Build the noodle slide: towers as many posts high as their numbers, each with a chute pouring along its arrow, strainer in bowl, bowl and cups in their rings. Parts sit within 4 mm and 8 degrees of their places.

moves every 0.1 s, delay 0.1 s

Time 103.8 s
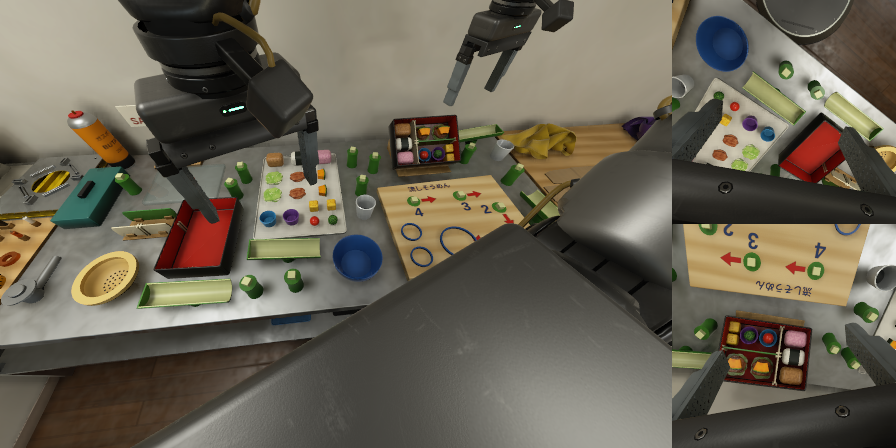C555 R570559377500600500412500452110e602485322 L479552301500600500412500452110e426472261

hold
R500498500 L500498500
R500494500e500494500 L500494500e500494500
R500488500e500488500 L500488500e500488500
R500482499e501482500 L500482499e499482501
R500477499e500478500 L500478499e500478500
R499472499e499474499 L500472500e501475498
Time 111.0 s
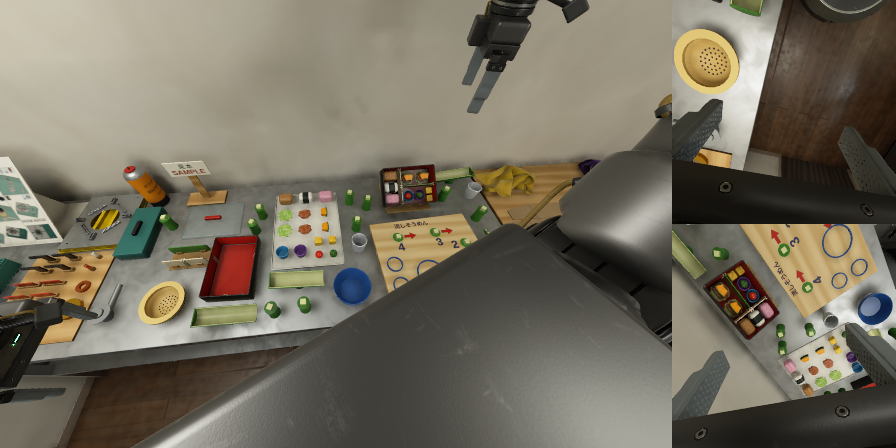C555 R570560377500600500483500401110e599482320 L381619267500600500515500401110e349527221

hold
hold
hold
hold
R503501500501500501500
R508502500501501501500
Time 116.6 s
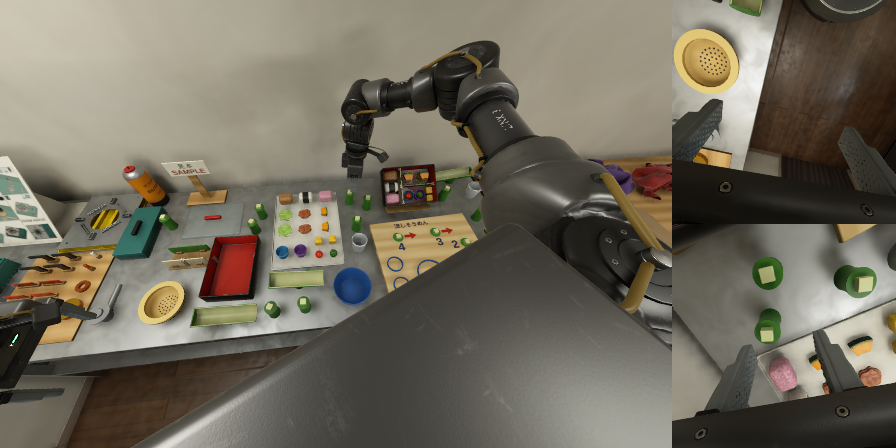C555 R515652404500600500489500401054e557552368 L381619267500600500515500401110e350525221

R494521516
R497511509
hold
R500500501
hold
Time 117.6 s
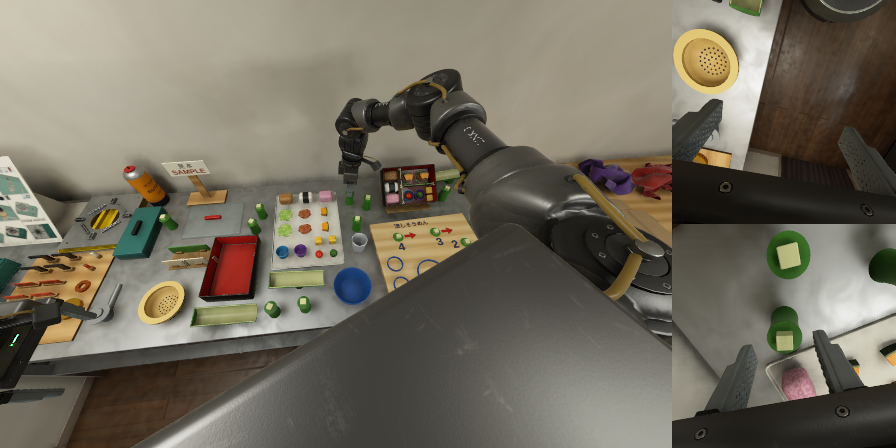C555 R514664407500600500488500401054e550563368 L381619267500600500515500401110e350525221

R500532499
R500523500
R500511500
hold
R500500500
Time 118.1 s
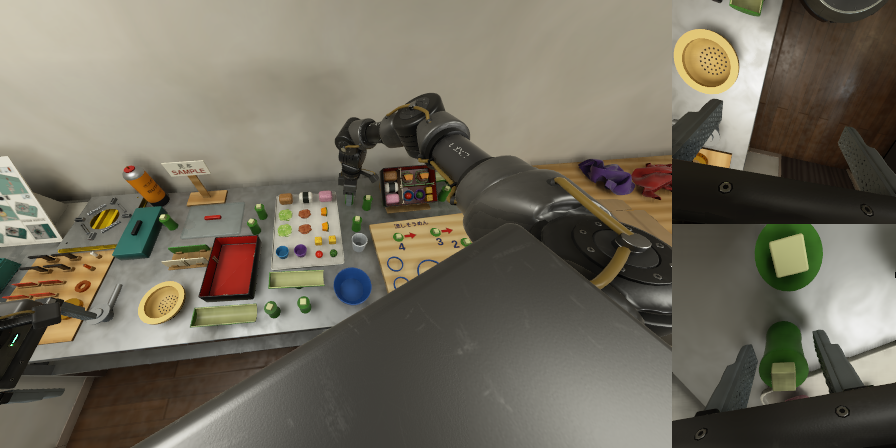C555 R514674407500600500488500401054e546570366 L381619267500600500515500401110e350525221

R500500500500500500470
hold
hold
hold
hold
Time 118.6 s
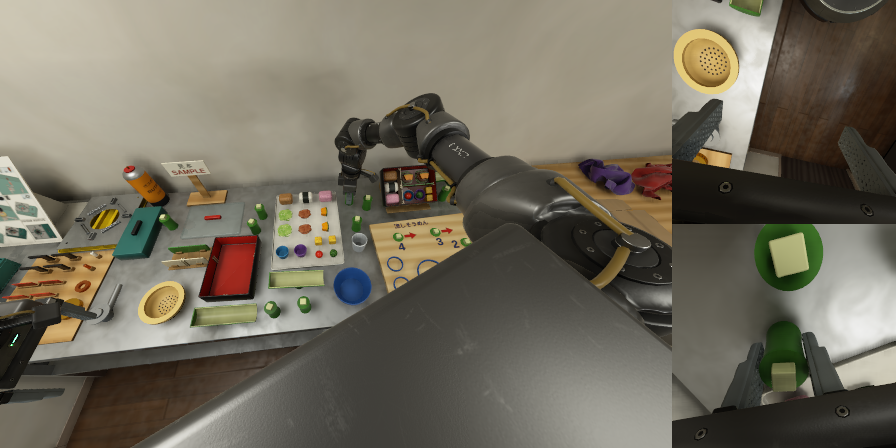C555 R514674407500600500488500401035e546570366 L381619267500600500515500401110e350525221

hold
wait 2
R500485500500498500500e505485502
R502470498500496500500e513474505
R507453494500493500500e525459506
R513449485500491500500
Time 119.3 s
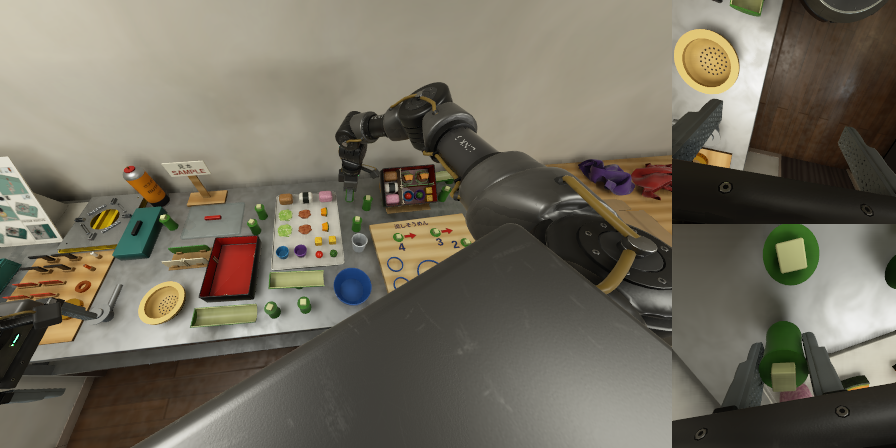C555 R516663405500600501494501400035e551562368 L381619267500600500515500401110e350525221

R522449477500489500500
R529458468500489500500
R537472461499488500500
R540485457499489500500
R543498454499488499500e553494487
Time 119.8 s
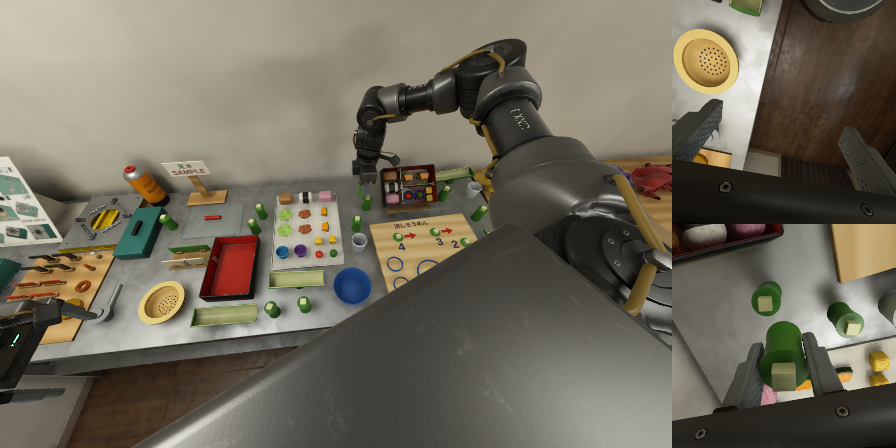C555 R531647389500600501513501401035e576548366 L381619267500600500515500401110e350525221

R542507454499489499500e548500486
R541515455499489500500e545509484
R539518458499489500500e544517483
R532519466499491500500
R523515475500493500500
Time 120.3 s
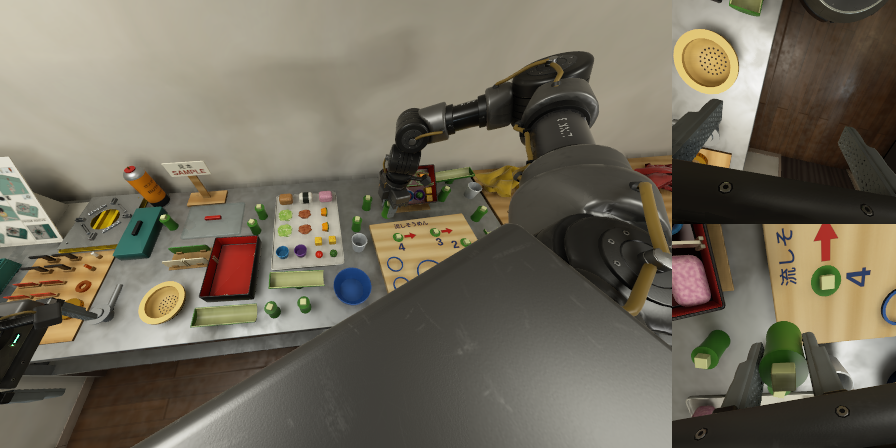C555 R548654370500600500529500404035e597552358 L381619267500600500515500401110e350525221

R512508487500496500500
hold
hold
R499500500
hold
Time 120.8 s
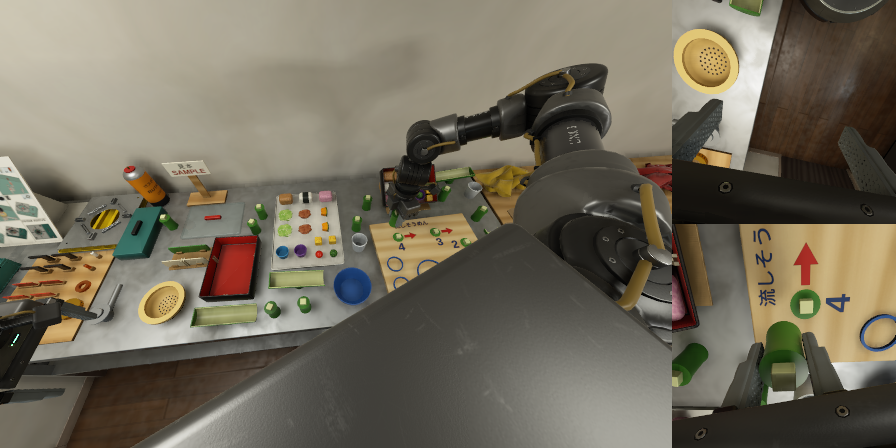C555 R551656367500600500532500405035e601553356 L381619267500600500515500401110e350525221

R504503496
R511507489
R515512483
R514516484
R510517489
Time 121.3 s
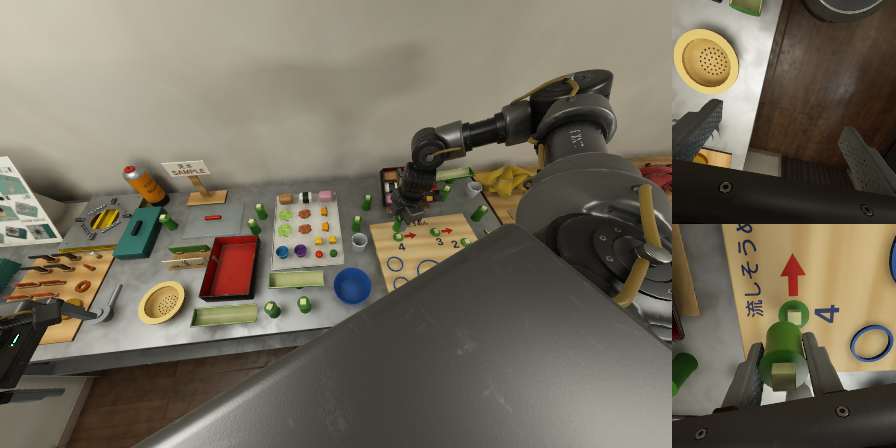C555 R555660362500600500532500405035e604556354 L381619267500600500515500401110e350525221

R505517495
R501515499
R499513500
R500511500
R500510500
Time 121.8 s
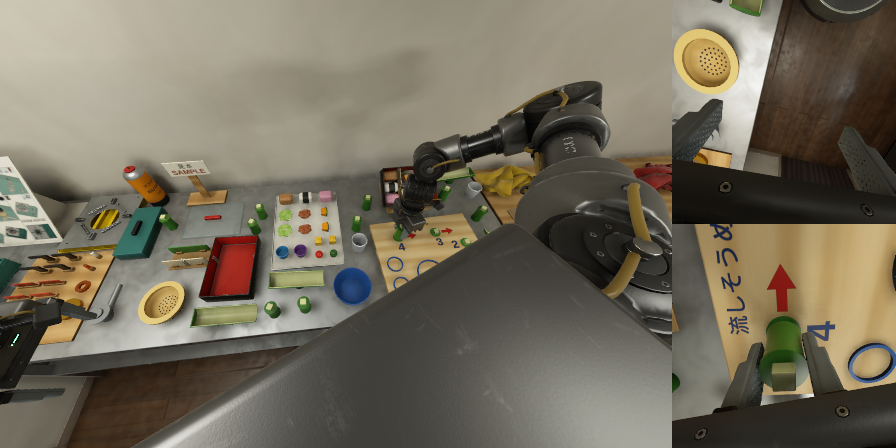C555 R556668361500600500532500405035e604560354 L381619267500600500515500401110e350525221

R500508500
hold
hold
R499501500500500500519
hold
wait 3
